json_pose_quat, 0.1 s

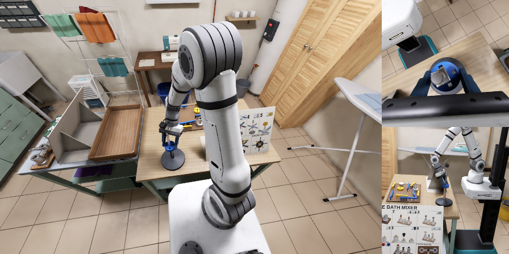R 360 194 170, -45 21 -87, 41 91 0, 57. Base. Head -9 51. Camera -1 138 756, 62 -10 -78, -16 -99 0
{"arm": {"position": [0.360, 0.194, 0.170], "rotation": [0.251, -0.204, -0.945, -0.055], "gripper": 0.057}, "base": [0.000, 0.000, 0.000], "head": [-0.157, 0.891]}

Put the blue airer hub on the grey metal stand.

{"arm": {"position": [0.359, 0.194, 0.169], "rotation": [0.252, -0.204, -0.944, -0.054], "gripper": 0.047}, "head": [-0.155, 0.891]}
